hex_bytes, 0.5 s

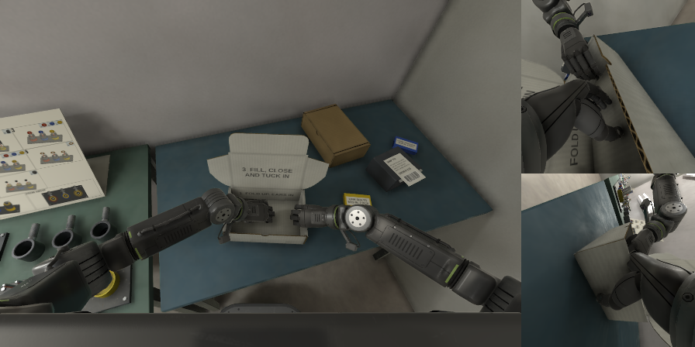R 129 682 287, -16 88 45, -99 -14 -9, 19, tips 13 23 104, 17 55 105, 3 55 105, -10 56 102, -23 57 92. L -7 688 287, 2 98 22, -100 4 -9, 43, tips 12 -12 104, 18 -67 105, 3 -67 105, -10 -68 102, -23 -69 92. Base. Head 0 56. Camera 704, 0 83 56, 100 0 0

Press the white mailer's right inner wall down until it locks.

7AE81977B80080080096B8027A78018018617FE8008597FF8008598008008598007FC7FE8038008008006A3800810804800800800800800800800800800800800800800800800800800
